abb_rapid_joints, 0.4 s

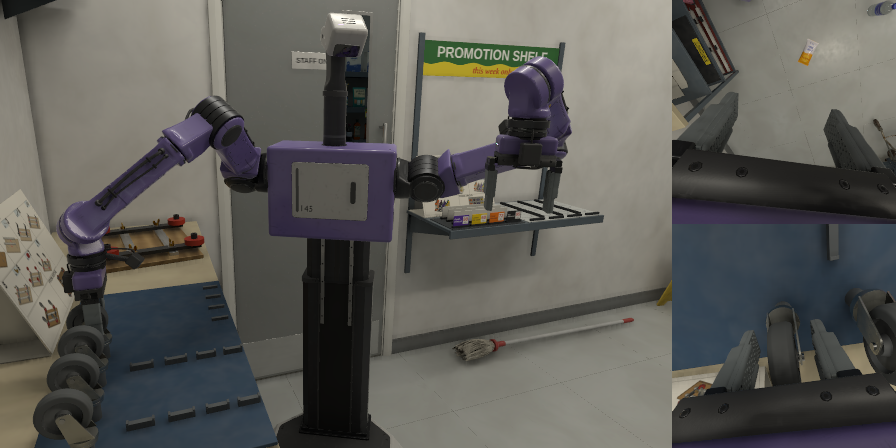R joints 125 -9 -38 91 63 -62 28, 516 -420 88, 0 0 -100, 88 48 0, 56. L joints 152 68 55 97 58 142 151, 437 392 357, 0 0 -100, 0 100 0, 94. Torso joints 778. Base. Camera 1305 166 550, -95 -12 -27, -13 99 2
T_ROB_R: MoveAbsJ [125.1,-9.1,-38.1,91.1,62.7,-62.3,28.5], vmax, fine, tool0;
T_ROB_R: g_MoveTo 56.3;
T_ROB_L: MoveAbsJ [151.6,68.3,54.6,97.5,57.7,142.5,150.8], vmax, fine, tool0;
T_ROB_L: g_MoveTo 94.0;
Set_torso [777.8];
Set_base [0.0,0.0,0.0];

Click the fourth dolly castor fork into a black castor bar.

T_ROB_R: MoveAbsJ [123.4,-8.7,-37.5,91.0,63.2,-60.3,27.2], vmax, fine, tool0;
